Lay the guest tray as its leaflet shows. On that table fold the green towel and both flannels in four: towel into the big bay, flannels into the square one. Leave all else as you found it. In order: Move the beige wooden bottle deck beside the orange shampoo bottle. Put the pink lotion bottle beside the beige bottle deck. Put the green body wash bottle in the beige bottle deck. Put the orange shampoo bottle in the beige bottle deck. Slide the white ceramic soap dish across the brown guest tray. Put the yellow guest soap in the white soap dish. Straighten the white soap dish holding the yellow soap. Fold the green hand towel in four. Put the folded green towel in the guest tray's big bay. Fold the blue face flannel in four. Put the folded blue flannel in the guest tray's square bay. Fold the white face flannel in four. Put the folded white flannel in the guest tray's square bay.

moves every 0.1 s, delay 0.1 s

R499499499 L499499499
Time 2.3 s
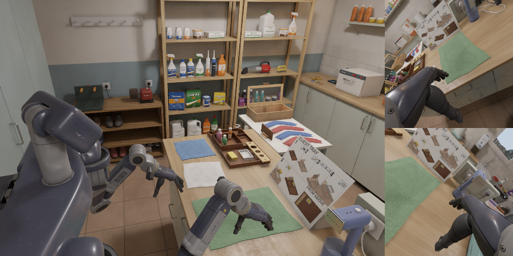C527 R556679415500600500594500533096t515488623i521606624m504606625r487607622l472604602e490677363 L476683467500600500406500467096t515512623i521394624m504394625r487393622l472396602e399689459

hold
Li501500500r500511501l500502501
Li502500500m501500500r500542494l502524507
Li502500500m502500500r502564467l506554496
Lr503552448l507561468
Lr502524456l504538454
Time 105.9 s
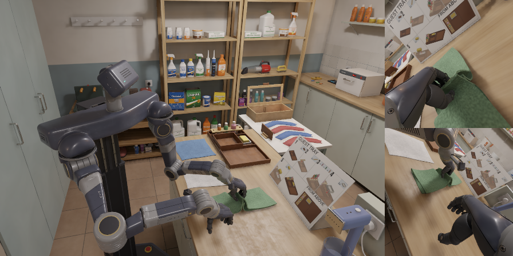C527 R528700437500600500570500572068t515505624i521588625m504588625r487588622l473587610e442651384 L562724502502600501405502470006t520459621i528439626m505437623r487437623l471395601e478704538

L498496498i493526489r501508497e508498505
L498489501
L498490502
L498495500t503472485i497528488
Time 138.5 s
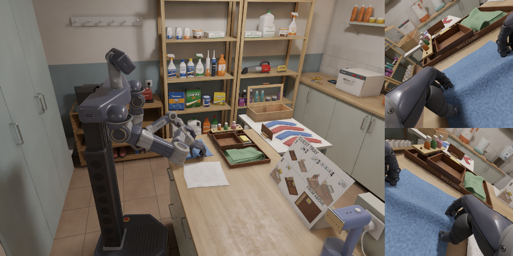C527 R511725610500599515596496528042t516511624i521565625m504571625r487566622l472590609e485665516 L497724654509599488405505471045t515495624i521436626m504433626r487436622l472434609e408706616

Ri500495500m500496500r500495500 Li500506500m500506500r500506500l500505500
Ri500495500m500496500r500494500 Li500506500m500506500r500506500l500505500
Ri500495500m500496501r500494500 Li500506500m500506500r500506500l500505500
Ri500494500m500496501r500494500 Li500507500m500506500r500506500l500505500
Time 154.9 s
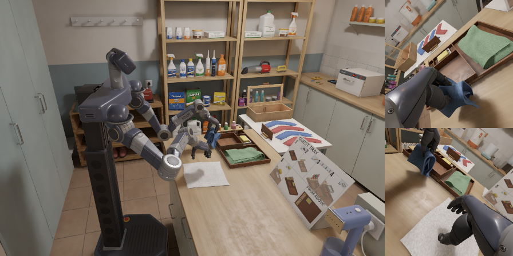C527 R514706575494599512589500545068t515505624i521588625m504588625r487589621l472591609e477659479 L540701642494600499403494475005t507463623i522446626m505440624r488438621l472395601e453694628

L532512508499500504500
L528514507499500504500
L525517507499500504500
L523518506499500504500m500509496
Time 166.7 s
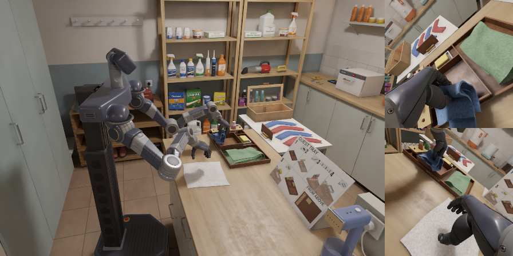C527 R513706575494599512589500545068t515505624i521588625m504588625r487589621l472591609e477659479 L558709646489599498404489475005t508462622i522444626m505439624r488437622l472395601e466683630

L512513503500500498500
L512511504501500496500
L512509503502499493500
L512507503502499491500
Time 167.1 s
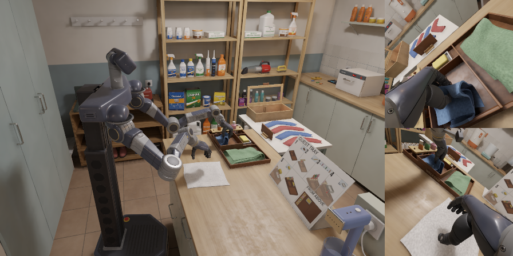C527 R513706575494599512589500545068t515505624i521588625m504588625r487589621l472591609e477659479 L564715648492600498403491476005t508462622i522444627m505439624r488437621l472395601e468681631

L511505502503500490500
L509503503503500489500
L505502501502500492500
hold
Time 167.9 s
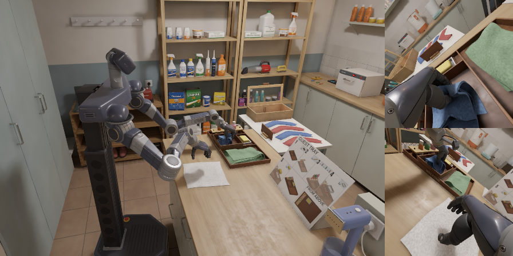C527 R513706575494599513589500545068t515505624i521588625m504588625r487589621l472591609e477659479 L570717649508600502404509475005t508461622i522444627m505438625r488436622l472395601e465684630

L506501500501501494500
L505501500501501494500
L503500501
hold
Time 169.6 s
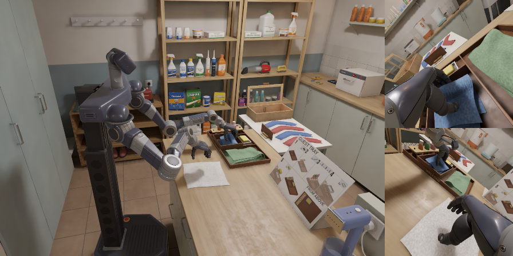C527 R513706575494599512589500545068t515505624i521588625m504588625r487589621l472591609e477659479 L573715650518598505405518476049t516486624i521422625m504422625r488422622l473420609e463686630

L515494504t499499500i500501500m500500501r500499500l500499500
L511485503500500502500i500499500m500499500
L504474501499500504500
L492472496499503505500t500503500r500499500
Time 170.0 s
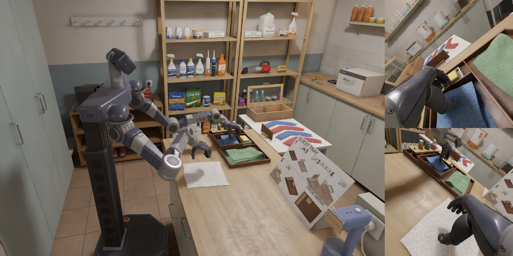C527 R514706575494599512589500545068t515505624i521588625m504588625r487589621l472591609e477659479 L579711651519598505405520476042t515481624i521424625m504423625r488423622l473421609e468681631

L481477490499508504500
L474485486499511502500
L472493486500512501500
L481498491500508501500
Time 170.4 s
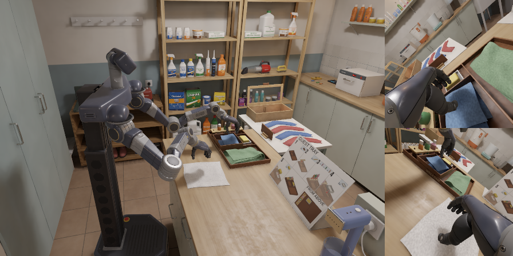C527 R513706575494599513589500545068t515505624i521588625m504588625r487589621l472591609e477659479 L573701648515599502402515485046t515484624i521422625m504422625r488422622l473420609e468681631

hold
hold
hold
hold
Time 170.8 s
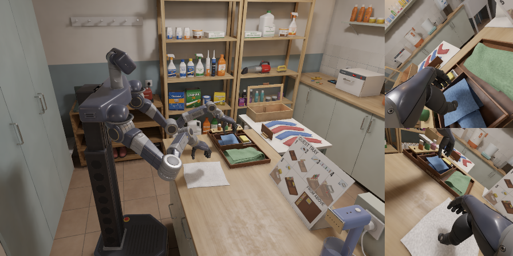C527 R513706575494599512589500545068t515505624i521588625m504588625r487589621l472591609e477659479 L568701645514599501401514492046t515484624i521422625m504422625r488422622l473420609e465684631

hold
hold
L493508504500499501500t500503500i500497500m500497500r500497500l500497500
L488518509t500505500i500496500m500496500r500496500l500495500
L487521512500498501500t500506500i500495500m500495500r500495500
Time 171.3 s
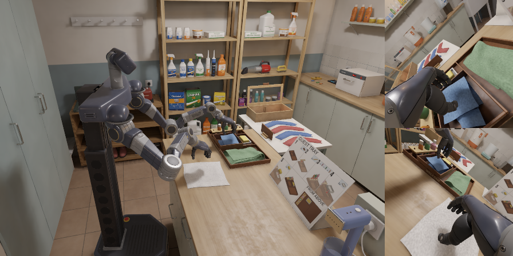C527 R513706575494599513589500545068t515505624i521588625m504588625r487589621l472591609e477659479 L566703647513599502401513491049t515485624i521421625m504421625r488421622l473418609e464685631

L488520511500498502500t500504500l500497500
L490519508t500503500i500497500m500497500r500497500l500498500
L493518505500499501500l500498500
L497516502
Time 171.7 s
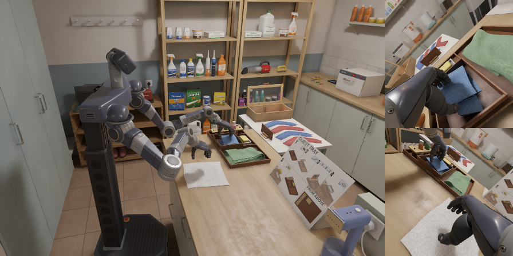C527 R513706575494599512589500545068t515505624i521588625m504588625r487589621l472591609e477659479 L562712651511599502401511489058t515490624i521417625m504416625r488416622l473414609e459689632

L498516500
L499515499
L499513500t500496500i500504500m500504500r500504500l500504500
L498508500t501491500i500505500m500502500r500506500l500507500
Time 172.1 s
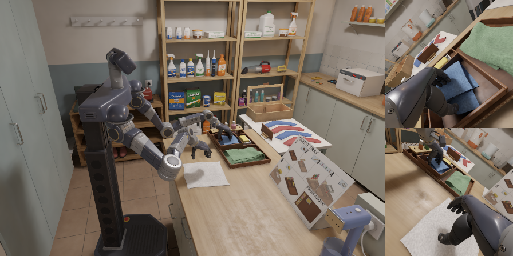C527 R513706575494599512589500545068t515505624i521588625m504588625r487589621l472591609e477659479 L562720651510599502401510489060t515491624i521416625m504415625r488416622l473413609e457691631

L496503499t502475496i500513499m500506499
L495501499t503461490i499521497m500511498r500504500l500504500
L495501499t503462487i499525496m500514498r500505500l500504500
L496501499t503472489i500522495m501515498r500509500l500508500
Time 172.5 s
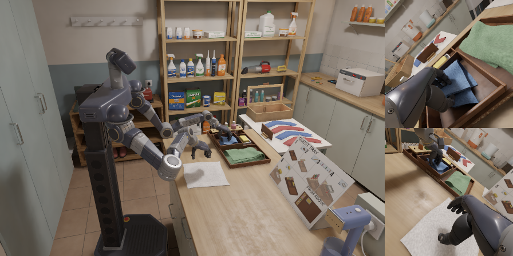C527 R513706575494599513589500545068t515505624i521588625m504588625r487589621l472591609e477659479 L561720651511599502401511489021t516462620i520429624m504423624r488422622l473420609e456691631

L496501499i500519495m501513498r500510500l500509500
L496503499499500501500t503484493i500519494m500512498r500509500l500509500
L496504498i499521494m500511498r500506500l500507500
L495503498t503485493i499522494r500505500l500505500
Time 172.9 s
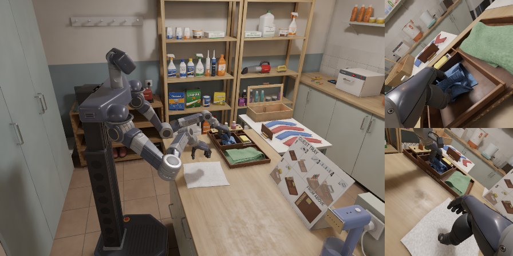C527 R513706575494599512589500545068t515505624i521588625m504588625r487589621l472591609e477659479 L560720652512599502401512489005t515452617i521432624m504432624r488432622l473431609e456692631

L494503497t504483492i499523493m500511497r500505500l500504500
L494503497t504482491i499523492m500511497l500503500
L494503498t504481490i499524491m500512496r500505499l500503500
L494503498i499525491l500503500
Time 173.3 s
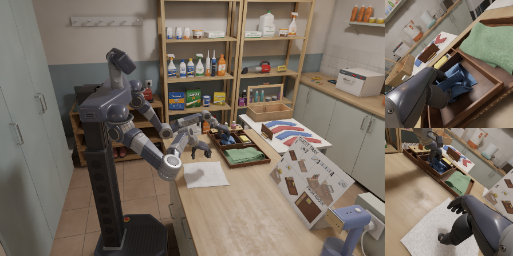C527 R513706575494599513589500545068t515505624i521588625m504588625r487589621l472591609e477659479 L560719651512599502401512489004t515452618i521433625m504433624r487436622l473436609e455692631

L494503498m501512496
Lm501512496
Lt504480489r500503499
Li498525491m500512496r500504499
L497502498m500513496l499501500
L498497499500500502500
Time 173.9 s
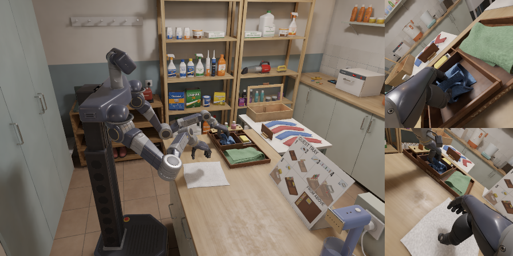C527 R513706575494599512589500545068t515505624i521588625m504588625r487589621l472591609e477659479 L559719651512599502401512489003t515452618i521433626m504434625r487438622l473438609e454693631

L499490500500500503500t505479489i500526491r500504500l500502500
L500485500499500504500i500526490m501513495
L501484500499500503500t506478488m501513495r501504499
L500489500i499525490m501513495r501504499l500501500
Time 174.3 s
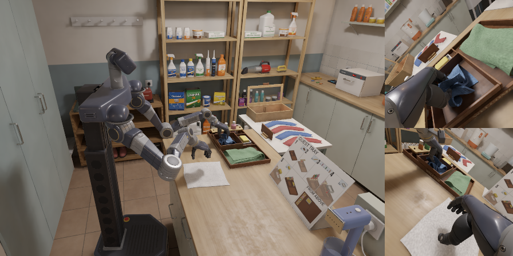C527 R513706575494599512589500545068t515505624i521588625m504588625r487589621l472591609e477659479 L559716651508600501401508489001t514452618i521436626m504436625r487439623l473440609e457691631

hold
hold
Lm500513495r500504499l500501500
Lt505477487
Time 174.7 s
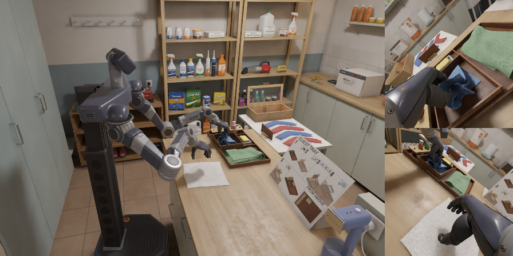C527 R513706575494599512589500545068t515505624i521588625m504588625r487589621l472591609e477659479 L559713651507600501401507489001t515452619i522436626m504437626r487440623l473441609e458690632

Ll500501500
Li498526490
L499497499m501513494r500504499l500501500
L500489499500499501500t505476486i498526489
L502481499500498501500i499526489m501514494l500501500
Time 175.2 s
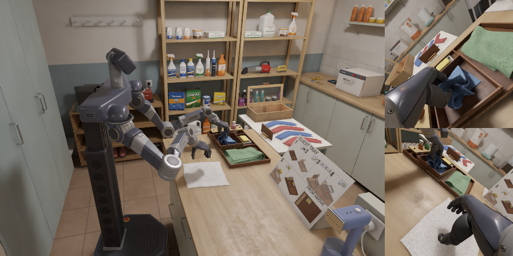C527 R513706575494599512589500545068t515505624i521588625m504588625r487589621l472591609e477659479 L559712651507600501401507489001t514453619i521436627m503437626r487442623l473442609e458690632

L502477499
L502476498500498501500
L501476499
L501477499500498501500
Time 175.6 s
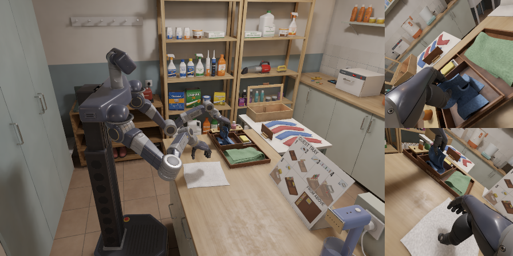C527 R513706575494599512589500545068t515505624i521588625m504588625r487589621l472591609e477659479 L560702651505600501401505486000t513452619i517436626m503438625r487443622l473443609e462686632

L502477499500498501500
L502477498500498501500
L501477499
L501478499500498501500t507475486
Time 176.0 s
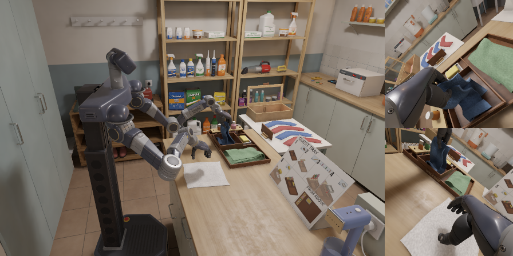C527 R513706575494599512589500545068t515505624i521588625m504588625r487589621l472591609e477659479 L561693650504600501402504483000t513452619i517436626m503438626r487443622l473443609e467682633

L501486499
L500495499r501502499
hold
Li502527489
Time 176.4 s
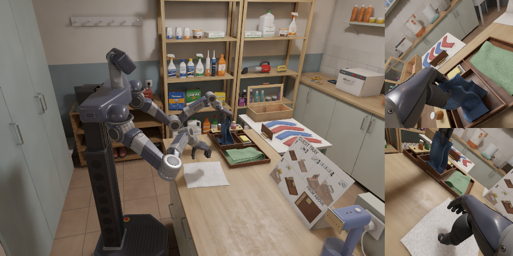C527 R513706575494599512589500545068t515505624i521588625m504588625r487589621l472591609e477659479 L562688650503600501402503482000t513452619i517436626m503438626r487444622l473443609e470678633

hold
Ll500501500
Li490522490m501513494r500502500
Lt503476486i489519492l500502500
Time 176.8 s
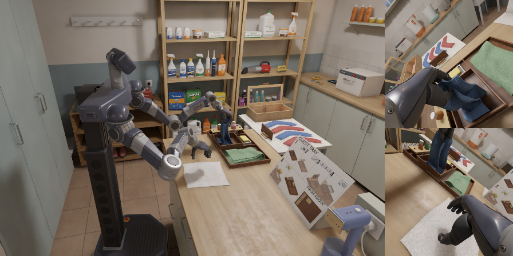C527 R513706575494599512589500545068t515505624i521588625m504588625r487589621l472591609e477659479 L562688650503600501402503482000t516451619i531443625m503439626r488445621l473444609e470678633

Li491520491
Lt507477486i495523490m503514494r500501500
Lt506476486m503515494
hold
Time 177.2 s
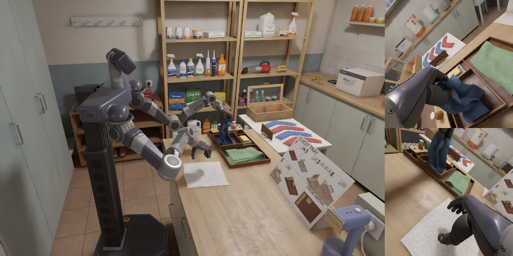C527 R513706575494599512589500545068t515505624i521588625m504588625r487589621l472591609e477659479 L562688650503600501402503482000t512449618i523441626m502438626r488447622l473445609e470678633

Li498524489r500501500
Li498525489r500502500l500501500
hold
Lt508476486m503517493
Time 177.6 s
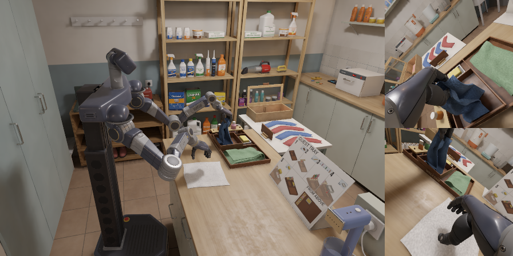C527 R513706575494599512589500545068t515505624i521588625m504588625r487589621l472591609e477659479 L562688650503600501402503481000t512449619i524440626m502437627r488446622l473446609e470678633

Lm502517492
Lt507476485
Li494525489m502518492r500502499
hold
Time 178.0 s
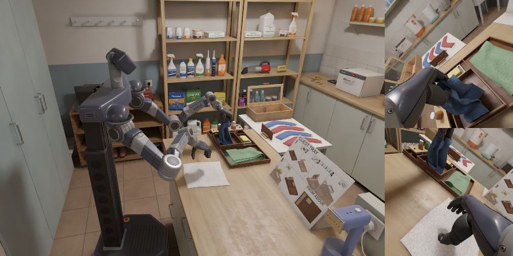C527 R513706575494599512589500545068t515505624i521588625m504588625r487589621l472591609e477659479 L562688650503600501402503482000t513449619i525440626m503437627r488447623l473446609e470678633

hold
Ll500501500
Lt507475485
hold
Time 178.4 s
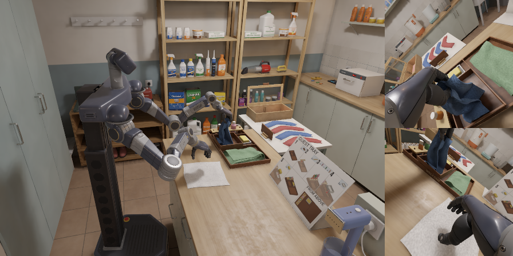C527 R513706575494599512589500545068t515505624i521588625m504588625r487589621l472591609e477659479 L562688650503600501402503482000t513449619i526440626m503437628r487447622l473447609e470678633

L498498500
L498489499r500502499
L497477499500499499500i493526489e506491505
L496470499500498500500
L495469499500497500500
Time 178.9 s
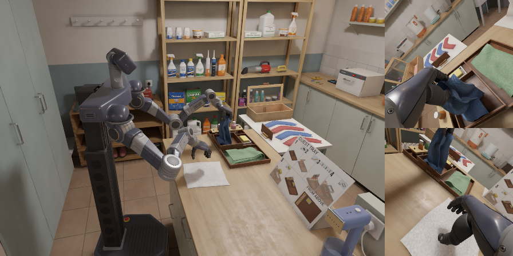C527 R514706575494599512589500545068t515505624i521588625m504588625r487589621l472591609e477659479 L561682650504600501402504480000t513449619i526440627m503437628r487447622l473447609e471677634

L496470498500497500500t507474484m502519491
L496470498500498500500r500502500
L490473498500498500500l499501500
L484477496500498501500
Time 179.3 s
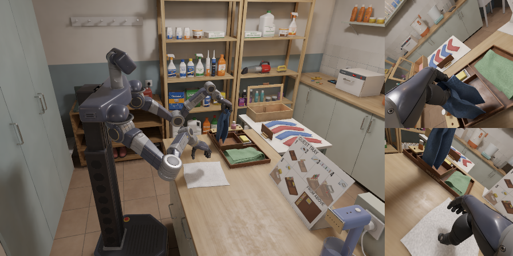C527 R513706575494599512589500545068t515505624i521588625m504588625r487589621l472591609e477659479 L560669649504600501403504477000t513449620i526441627m503437628r487448622l473447609e475671635

L478485494r501502499
L473493493
L470499492500500501500
L471500492
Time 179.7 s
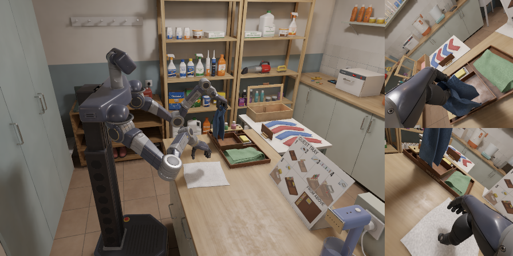C527 R513706575494599512589500545068t515505624i521588625m504588625r487589621l472591609e477659479 L549663647503600501403503475000t513449620i526441627m503437628r487448622l472448609e474672635

L471500492499500502500
L471500492
L471501492
L471501493500500501500
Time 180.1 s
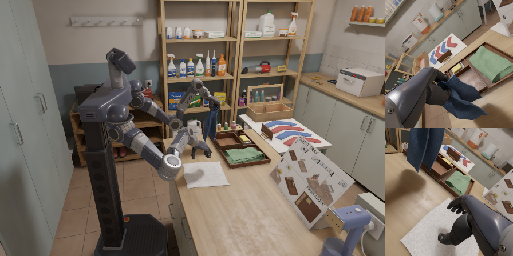C527 R513706575494599512589500545068t515505624i521588625m504588625r487589621l472591609e477659479 L537664643501600500403501475000t513449620i526441627m503437628r487448622l472448609e471677634

L480500495
hold
L499499500500500501500
hold
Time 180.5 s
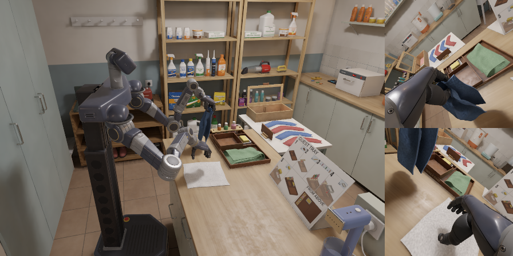C527 R513706575494599512589500545068t515505624i521588625m504588625r487589621l472591609e477659479 L530664642501600500403501475000t513449620i526441627m503437628r487448622l472448609e468680633

hold
hold
hold
hold
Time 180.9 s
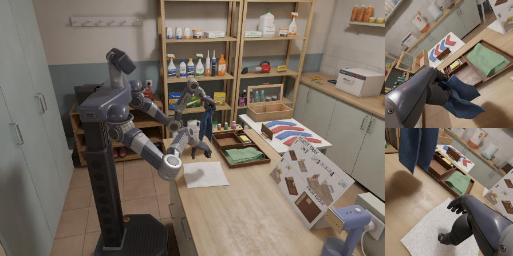C527 R513706575494599512589500545068t515505624i521588625m504588625r487589621l472591609e477659479 L530664642500600500403500475000t513449620i526441627m503437628r487448622l472448609e468680633

hold
hold
hold
hold
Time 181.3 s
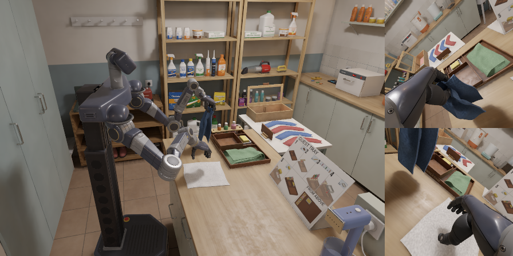C527 R513706575494599512589500545068t515505624i521588625m504588625r487589621l472591609e477659479 L530664642500600500403500475000t513449620i526441627m503437628r487448622l472448609e468680633

hold
hold
hold
hold
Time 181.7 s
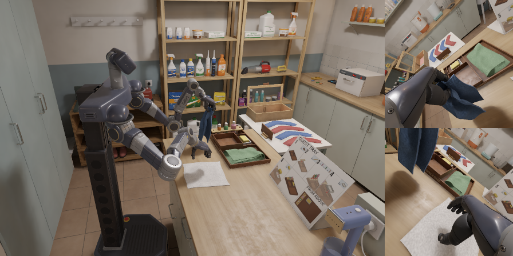C527 R513706575494599512589500545068t515505624i521588625m504588625r487589621l472591609e477659479 L530664642500600500403500475000t513449620i526441627m503437628r487448622l472448609e468680633

hold
hold
hold
hold
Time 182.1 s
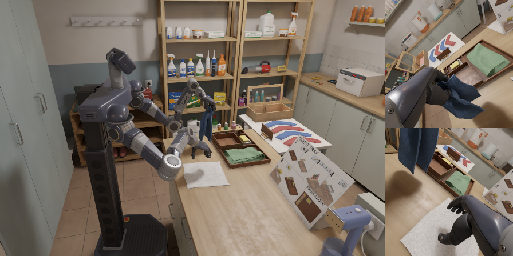C527 R513706575494599512589500545068t515505624i521588625m504588625r487589621l472591609e477659479 L530664642500600500403500475000t513449620i526441627m503437628r487448622l472448609e468680633

hold
hold
hold
hold
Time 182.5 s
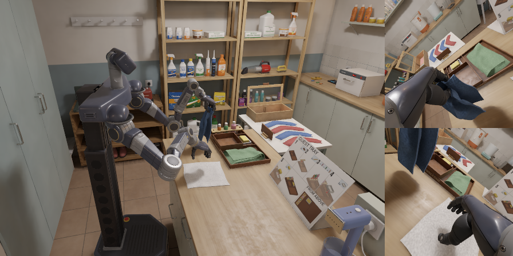C527 R513706575494599512589500545068t515505624i521588625m504588625r487589621l472591609e477659479 L530664642500600500403500475000t513449620i526441627m503437628r487448622l472448609e468680633

hold
hold
hold
hold
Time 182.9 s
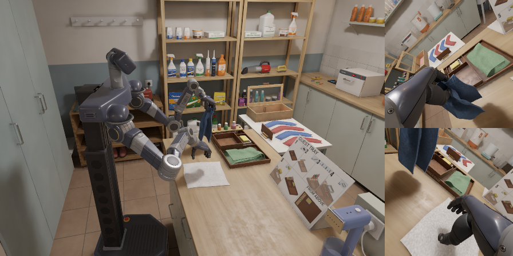C527 R513706575494599512589500545068t515505624i521588625m504588625r487589621l472591609e477659479 L530664642500600500403500475000t513449620i526441627m503437628r487448622l472448609e468680633

hold
hold
L507508498500500502500
L515516497499500503500
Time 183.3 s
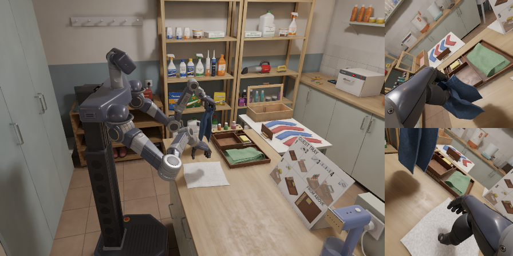C527 R513706575494599512589500545068t515505624i521588625m504588625r487589621l472591609e477659479 L531665642500600500403500475000t513449620i526441627m503437628r487448622l472448609e468680633

L518518498499500503500
L520516499499500503500
L522512501499500503500
L524510503499500503500
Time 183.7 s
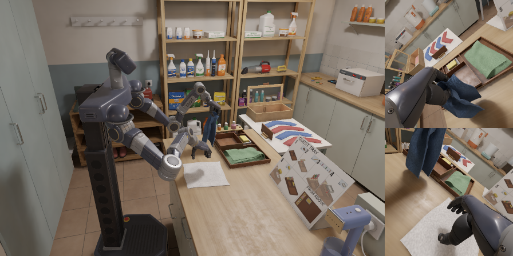C527 R514706575494599512589500545068t515505624i521588625m504588625r487589621l472591609e477659479 L540672641494600498403494475000t513450620i526441627m503437628r487448622l472448609e469680632

L525509504499500503500
L526508504499500503500
L526508505500500503500
L524509505500500503500
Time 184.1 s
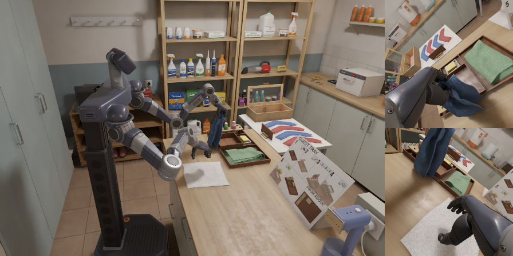C527 R513706575494599512589500545068t515505624i521588625m504588625r487589621l472591609e477659479 L552677643488599497404488475000t513450620i526441627m503437628r487448622l472448609e473674632

L523510505
L522510505499500501500
L521511505
L520512505500499501500
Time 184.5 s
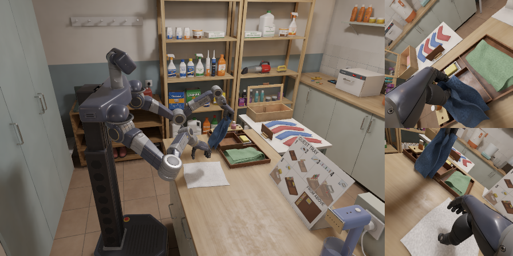C527 R513706575494599512589500545068t515505624i521588625m504588625r487589621l472591609e477659479 L562682646484599496404484476000t513450620i526441627m503437628r487448622l472448609e478666633

L518513505
L516513504501500498500
L514514504501500496500
L513514504501500496500
